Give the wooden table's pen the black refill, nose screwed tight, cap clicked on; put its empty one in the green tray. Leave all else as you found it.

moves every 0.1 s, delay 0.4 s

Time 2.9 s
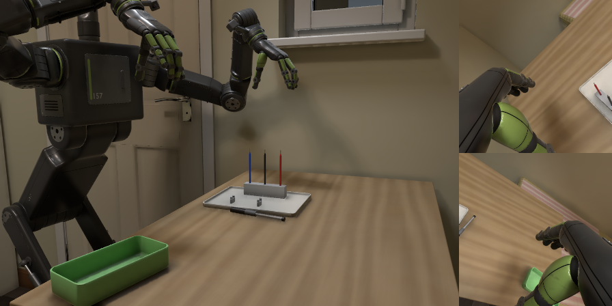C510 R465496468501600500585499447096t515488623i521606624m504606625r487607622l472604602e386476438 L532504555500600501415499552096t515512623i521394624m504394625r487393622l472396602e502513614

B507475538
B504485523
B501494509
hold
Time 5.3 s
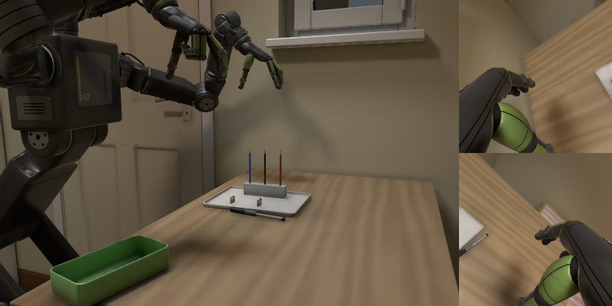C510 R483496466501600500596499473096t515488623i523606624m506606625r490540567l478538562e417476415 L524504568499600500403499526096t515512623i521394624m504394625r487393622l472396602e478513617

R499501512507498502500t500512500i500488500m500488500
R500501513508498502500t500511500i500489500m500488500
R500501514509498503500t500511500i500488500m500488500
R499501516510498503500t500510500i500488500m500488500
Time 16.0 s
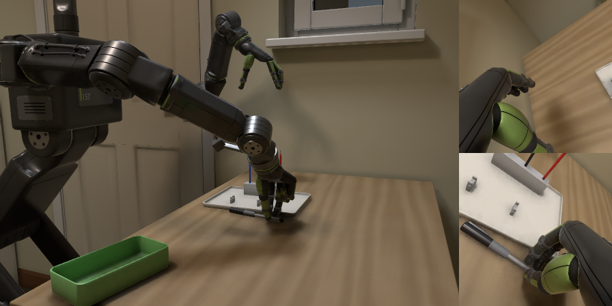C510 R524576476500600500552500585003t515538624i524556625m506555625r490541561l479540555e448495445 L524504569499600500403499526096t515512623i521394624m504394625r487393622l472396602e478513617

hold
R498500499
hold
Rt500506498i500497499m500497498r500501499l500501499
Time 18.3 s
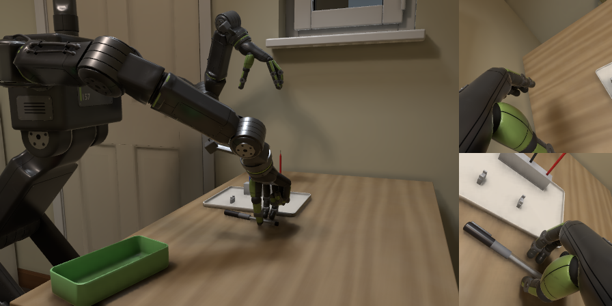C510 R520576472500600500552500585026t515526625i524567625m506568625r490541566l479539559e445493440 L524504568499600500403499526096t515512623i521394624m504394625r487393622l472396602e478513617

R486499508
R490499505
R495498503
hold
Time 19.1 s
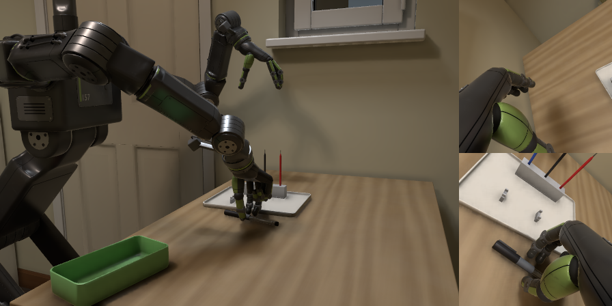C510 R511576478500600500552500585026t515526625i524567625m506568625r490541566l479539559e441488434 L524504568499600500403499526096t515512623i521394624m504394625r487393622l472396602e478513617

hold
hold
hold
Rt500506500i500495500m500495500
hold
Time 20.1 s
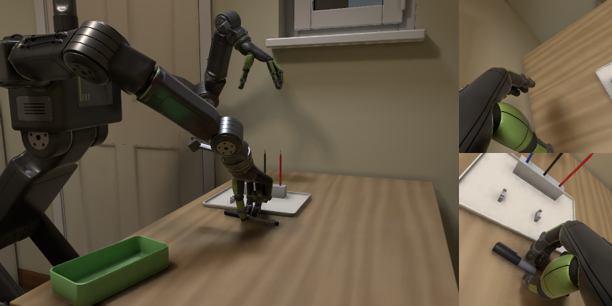C510 R511576478500600500555500583017t515531625i524563625m506563625r490541566l479539559e441487434 L524504568499600500403499526096t515512623i521394624m504394625r487393622l472396602e478513617

Rt500508497i499496498m500497498
Rt501515495i498494498m500495497r500500497l500501498
Rt502520493i498491497m500493496l501500497
Rt502516494i499493497m500494497r500500497l501501497
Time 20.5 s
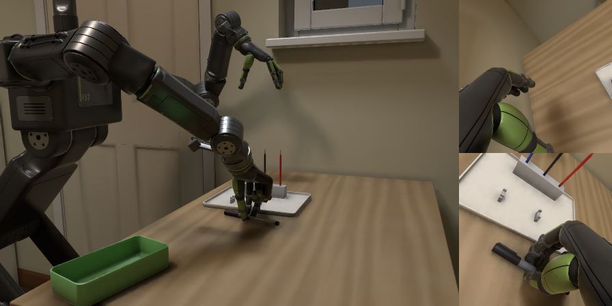C510 R511576478500600500555500583009t515535626i524559626m506559626r490541566l479539559e441487434 L524504568499600500403499526096t515512623i521394624m504394625r487393622l472396602e478513617

Rt501508497i499495498m500496498r500500497l501501498
Rt501506498i499497499m500497499l500501498
Rr500501498
hold
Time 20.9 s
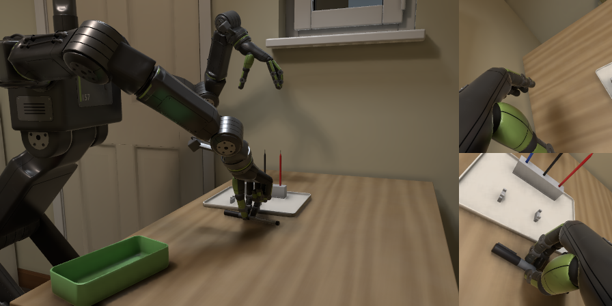C510 R511576478500600500555500583006t515538624i524558625m506558625r490541563l479539557e441487434 L524504568499600500403499526096t515512623i521394624m504394625r487393622l472396602e478513617

hold
hold
hold
hold
R499495500
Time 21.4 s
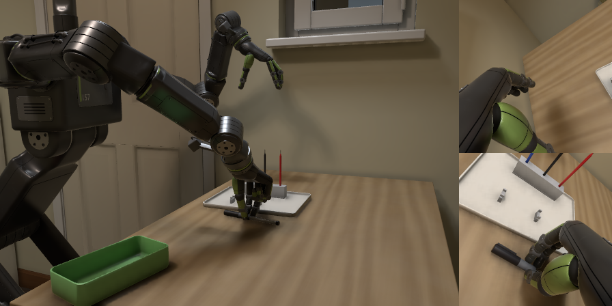C510 R511576478500600500555500583007t515537624i523559625m507559625r490541560l479540554e441487434 L524504568499600500403499526096t515512623i521394624m504394625r487393622l472396602e478513617

R499488500
R499478500
R499472500t500503499i500498499r500500501l500500501
R499469500t500503499m500499499
R499470500t499498502i501498501m500497501r500499506l500499505e494487495
R499476499t499498502i501499501e495493495
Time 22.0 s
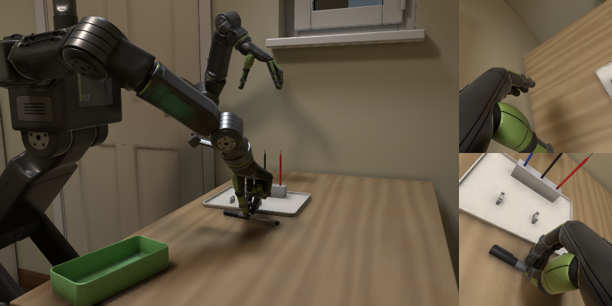C510 R511573478500600500555500583000t516542623i523556625m507556624r490541560l479540554e441486434 L524504568499600500403499526096t515512623i521394624m504394625r487393622l472396602e478513617

R499484499t499499502i500497501
R499492500t499500500i500499500
R499497500t501508497i499496498m499496498r500500499l501500499
Rt501514494i498493497m499493496r500500497l501500497
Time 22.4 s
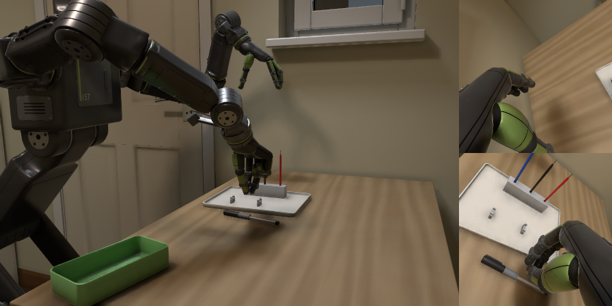C510 R511561478500600500555500583000t516543623i524555625m507554625r490541564l478540558e438478432 L524504569499600500403499526096t515512623i521394624m504394625r487393622l472396602e478513617

Rt502516494i498492497m499492496
Rt501507498i499496499m500496499
R499501500t501503499i500499500m500500499
R499503500t500492500i500507500m501508500r500500501l500500501
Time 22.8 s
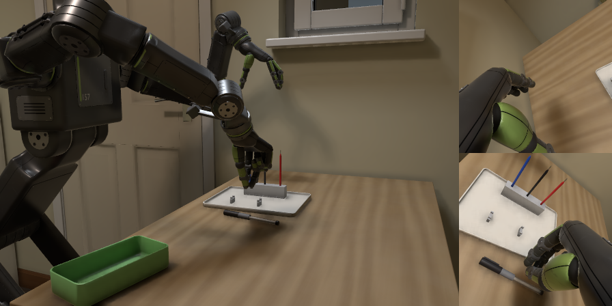C510 R511558478500600500555500583000t515543624i523552625m506552625r490540566l479539559e437476432 L524504568499600500403499526096t515512623i521394624m504394625r487393622l472396602e478513617

R499507500500499500500t500483501i502514501m500514501r500500502l500500502
R500510500t500482501i501514500m500515501
R500512500500499500500i500510500r499500502l500500502
R500512501500498499500
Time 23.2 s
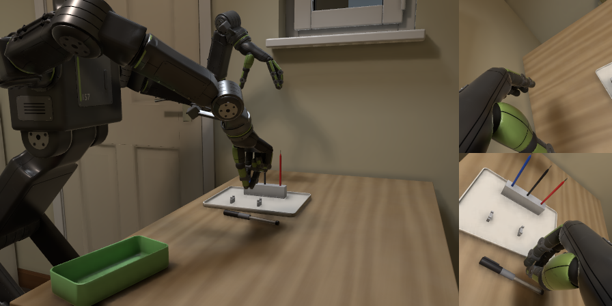C510 R511558478500600500555500583000t515544624i523553625m506552624r491540563l479539557e438476432 L524504568499600500403499526096t515512623i521394624m504394625r487393622l472396602e478513617

R499513501
R499512500500499500500
R500512500500499500500
R500512500500499500500
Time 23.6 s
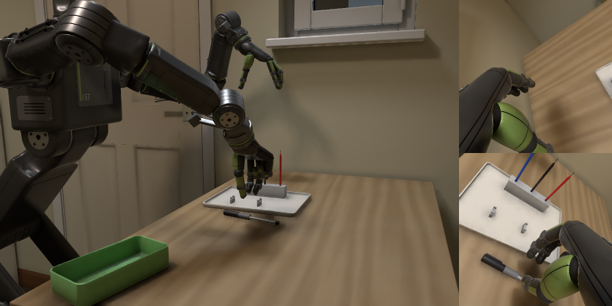C510 R511563478500600500554500584026t515526624i524567625m506567625r490540566l479539559e439479432 L524504568499600500403499526096t515512623i521394624m504394625r487393622l472396602e478513617

R499510500500499500500
R499507500500499500500
R500503500
hold
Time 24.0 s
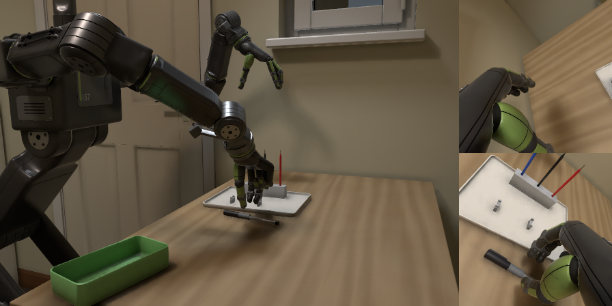C510 R512569479500600500552500585028t515525624i524568625m506568625r490540566l479539560e440484433 L524504568499600500403499526096t515512623i521394624m504394625r487393622l472396602e478513617

hold
R498502500
R499506500
R499508499
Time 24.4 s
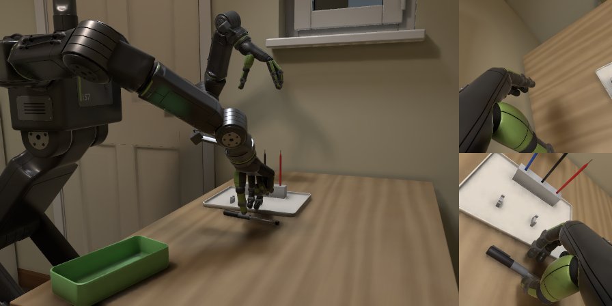C510 R512572479500600500551500586028t515525624i524568625m506568625r490540566l479539560e441487434 L524504568499600500403499526096t515512623i521394624m504394625r487393622l472396602e478513617

R499508500
R499508500
R499507500
R499503500
R498503500t499500500
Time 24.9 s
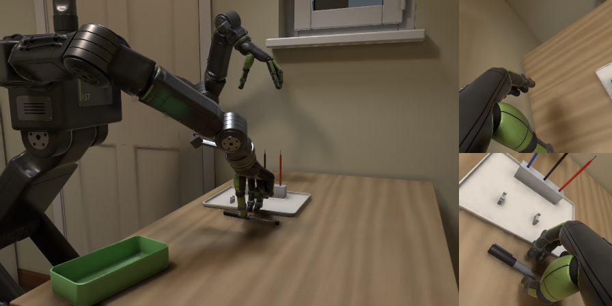C510 R512575479500600500551500586028t515525624i524568625m506568625r490540566l479539560e441489434 L524504568499600500403499526096t515512623i521394624m504394625r487393622l472396602e478513617

hold
hold
R497501500t499501500
R497500500t499505500i500496500m500496500
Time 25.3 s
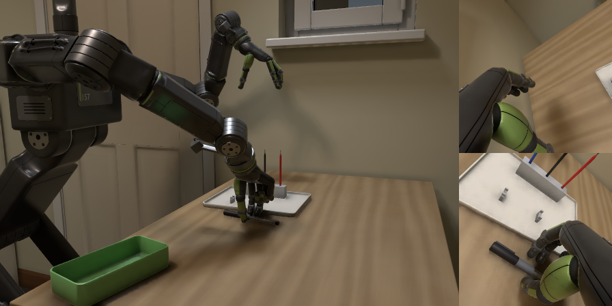C510 R512577479500600500551500586028t516525624i524568625m506568625r490540566l479539560e441491435 L524504569500600500403499526096t515512623i521394624m504394625r487393622l472396602e478513617

R497499500
Ri500496500m500496500
Rt501505500i500496500m500496500
Rt501505500i500496500m500496500
Ri500495500m500496500
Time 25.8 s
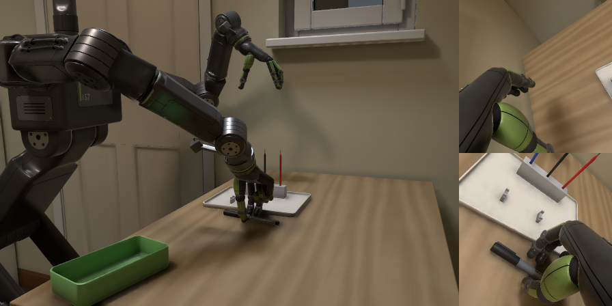C510 R512577479499600500551500586025t514526624i524566625m506566625r490540566l479539560e441490435 L524504568499600500403499526096t515512623i521394624m504394625r487393622l472396602e478513617

Rt500505500i500495500m500496500
Rt500505500i500495500m500496500
Rt500506500i500495500m500496500
Rt500501499i500499500m500495500
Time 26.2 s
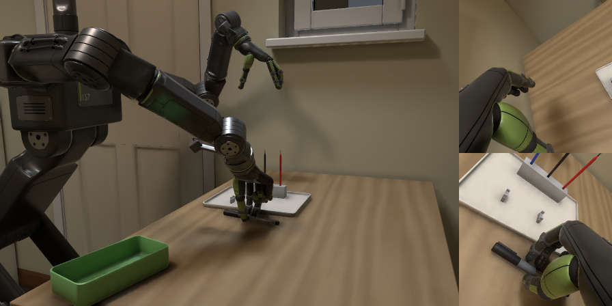C510 R511577479500600500551500586014t515532625i524560625m506560625r490540566l479539560e441490434 L524504568499600500404499526096t515512623i521394624m504394625r487393622l472396602e478513617

Rt501508498i499497499m500498499r500500499
Rt501515495i498494497m500496497r500500497l500500497
Rt502519494i498492497m500495496
Rt502519493m500493496r500500497l501500497
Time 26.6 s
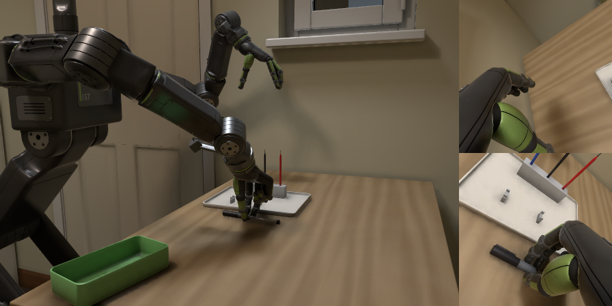C510 R511577479500600500551500586009t515533625i524557626m506557626r490540566l479539560e441490434 L524504568499600500403499526096t515512623i521394624m504394625r487393622l472396602e478513617

Rr500500497l501501498
Rt502517494i499491497l501501498
Rr500500497l500500498
R499500500i498490496l500500498
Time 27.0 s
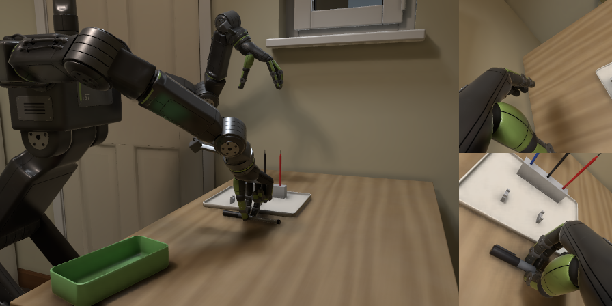C510 R511577479500600500551500586007t515535624i523557626m506557625r490540563l479539557e441490434 L524504568499600500403499526096t515512623i521394624m504394625r487393622l472396602e478513617

Rr500501497l500500498
hold
Rr500501498l500501498
hold
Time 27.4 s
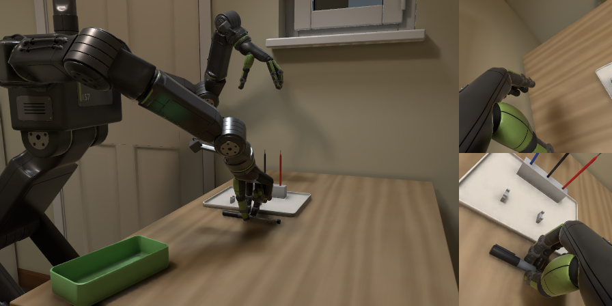C510 R511577479500600500551500586007t515536624i524557626m507557625r490540560l479540554e441490434 L524504568499600500403499526096t515512623i521394624m504394625r487393622l472396602e478513617

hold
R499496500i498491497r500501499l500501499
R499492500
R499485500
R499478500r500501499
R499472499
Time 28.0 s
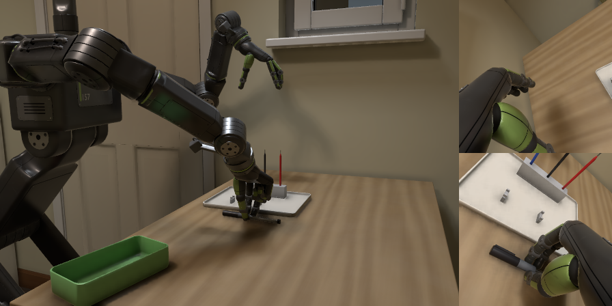C510 R511577479500600500551500586007t515536624i524557625m507557625r490541557l478541552e441490434 L524504568499600500403499526096t515512623i521394624m504394625r487393622l472396602e478513617

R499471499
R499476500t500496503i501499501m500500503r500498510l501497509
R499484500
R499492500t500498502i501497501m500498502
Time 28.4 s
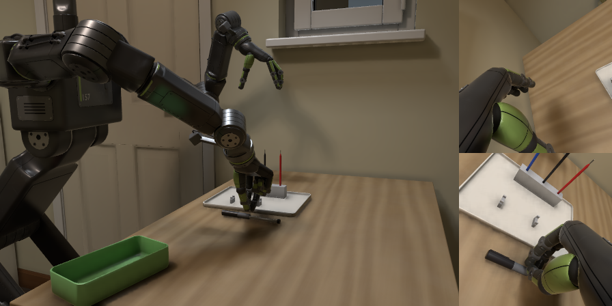C510 R511571479500600500551500586000t515544622i523553624m506553623r490542556l478542551e440486433 L524504568499600500404499526096t515512623i521394624m504394625r487393622l472396602e478513617

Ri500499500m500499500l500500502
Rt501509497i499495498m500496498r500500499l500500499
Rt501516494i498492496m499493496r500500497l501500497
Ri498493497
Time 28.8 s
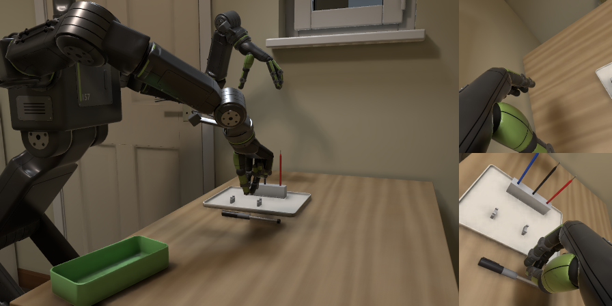C510 R511561479500600500551500586000t515541624i524552625m506553625r490540565l479539559e439479432 L524504568499600500403499526096t515512623i521394624m504394625r487393622l472396602e478513617

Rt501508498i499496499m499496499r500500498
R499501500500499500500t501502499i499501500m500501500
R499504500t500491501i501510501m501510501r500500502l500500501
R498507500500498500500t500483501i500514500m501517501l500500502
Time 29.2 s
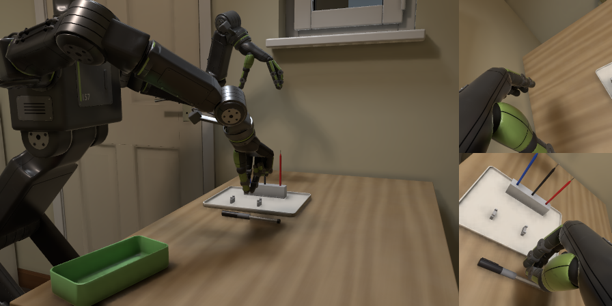C510 R511561479500600500551500586000t515543624i524550625m506551625r490540564l479539558e439479432 L524504568499600500403499526096t515512623i521394624m504394625r487393622l472396602e478513617

R498510500500496500500t500483500i500515500m500515500
R498512501500495499500t500489500r500500502l500500502
R498512501500496499500
R498512500500496500500m500501500
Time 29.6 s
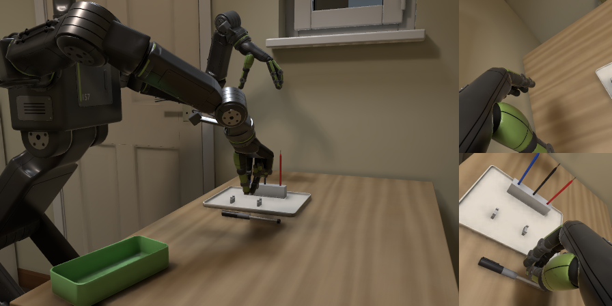C510 R511562479499600500550500586000t515542624i524553625m506553625r490540563l479539557e439480433 L524504568499600500403499526096t515512623i521394624m504394625r487393622l472396602e478513617

R499511500500496500500
R498509500500497500500
R498506500500498500500
hold
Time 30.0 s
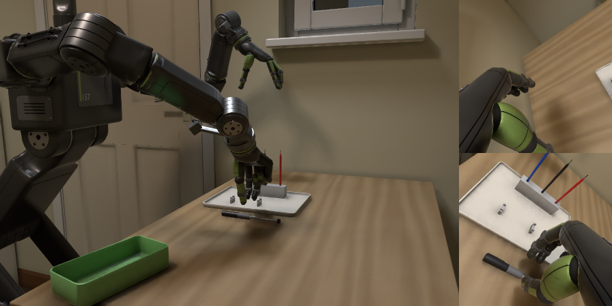C510 R511567479500600500545500589027t515526624i524568625m506568625r490540566l479539560e440485433 L524504568499600500403499526096t515512623i521394624m504394625r487393622l472396602e478513617

hold
R499499500
hold
hold
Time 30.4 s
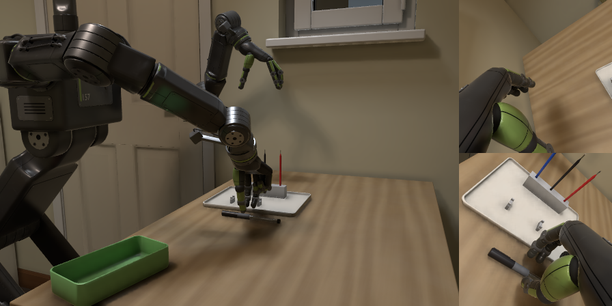C510 R511572479500600500541500591028t515525624i524568625m506568625r490540566l479539560e441489434 L524504568499600500403499526096t515512623i521394624m504394625r487393622l472396602e478513617

R499502500
R499504500
R499506500
R499508500
R499508500
R500506500
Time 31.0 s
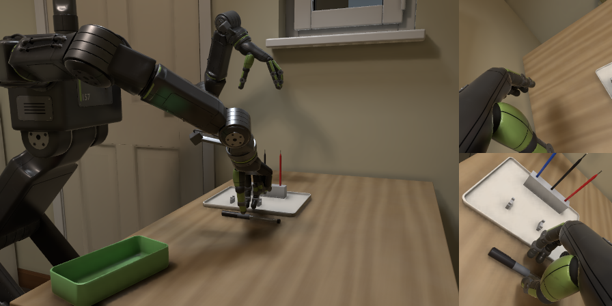C510 R511572479500600500541500591028t515525624i524568625m506568625r490540566l479539560e441489434 L524504568499600500403499526096t515512623i521394624m504394625r487393622l472396602e478513617

hold
hold
hold
Rt500505500i500495500m500496500
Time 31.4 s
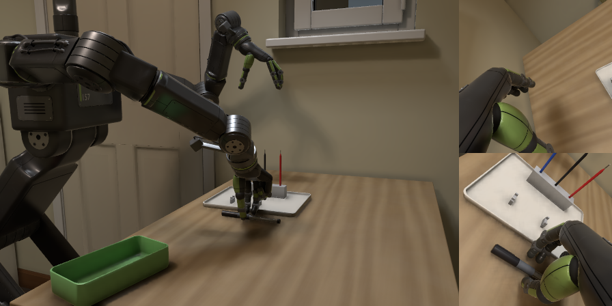C510 R511576479500600500540500591028t515525624i524568625m506568625r490540566l479539560e441492435 L524504568499600500403499526096t515512623i521394624m504394625r487393622l472396602e478513617

hold
Rt500505500i500495500m500495500
Rt500504500i500495500m500495500
Rt500504500i500495500m500495500
Rt500504500i500494500m500495500
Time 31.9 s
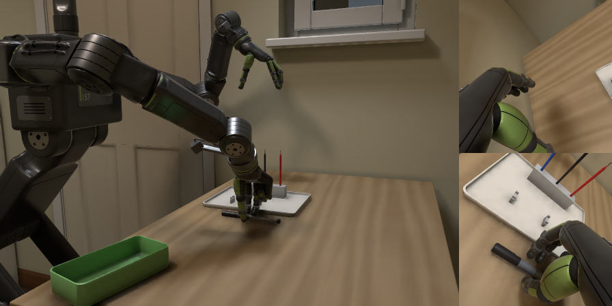C510 R511577479500600500540500591024t515527624i524566626m506566625r490540566l479539560e442493435 L524504568499600500403499526096t515512623i521394624m504394625r487393622l472396602e478513617

Rt500504500i500494500m500495500
Ri500496500m500495500
Rt500501500m500499500
Rt500506498i499497499m500499499r500500499l500500499
